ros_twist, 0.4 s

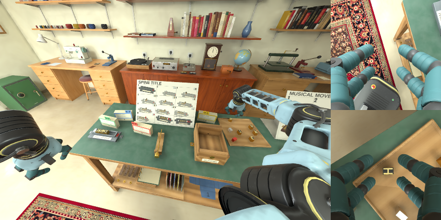R 396 -750 90, 14 -43 -89, -95 -32 1, 32, tips 19 -24 131, 19 24 131, -19 24 131, -19 -24 131. L 476 194 221, 39 26 -88, 55 -84 0, 32, tips 19 24 131, 19 -24 131, -19 -24 131, -19 24 131. Base. Head -30 39. Camera 127 -45 581, 67 -39 -63, -50 -86 0

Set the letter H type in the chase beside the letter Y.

right_twist: {linear: {x: 0.000, y: -0.004, z: -0.016}, angular: {x: 0.00, y: 0.00, z: 0.00}}
right_gripper: {position: 0.032}
right_thumb: {thumb_x: 0.000, thumb_y: 0.000, thumb_z: 0.000}
right_index: {index_x: 0.000, index_y: 0.000, index_z: 0.000}
right_middle: {middle_x: 0.000, middle_y: 0.000, middle_z: 0.000}
right_ring: {ring_x: 0.000, ring_y: 0.000, ring_z: 0.000}
left_twist: {linear: {x: 0.000, y: 0.000, z: 0.000}, angular: {x: 0.00, y: 0.00, z: 0.00}}
left_gripper: {position: 0.032}
left_thumb: {thumb_x: 0.000, thumb_y: 0.000, thumb_z: 0.000}
left_index: {index_x: 0.000, index_y: 0.000, index_z: 0.000}
left_middle: {middle_x: 0.000, middle_y: 0.000, middle_z: 0.000}
left_ring: {ring_x: 0.000, ring_y: 0.000, ring_z: 0.000}
cmd_vel: {linear: {x: 0.000, y: 0.000}, angular: {z: 0.000}}
head: {pan: 0.00, tilt: 0.00}
